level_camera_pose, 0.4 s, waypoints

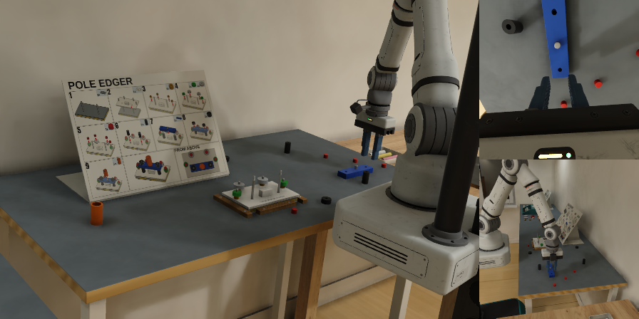R 431 557 1763, -1 100 0, -63 0 78, 28. Base. Camera 614, 3 33 95, 100 -8 0
R608639691499600500437500578028 B500500500

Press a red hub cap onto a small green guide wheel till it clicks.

R622642703500600500437500578028
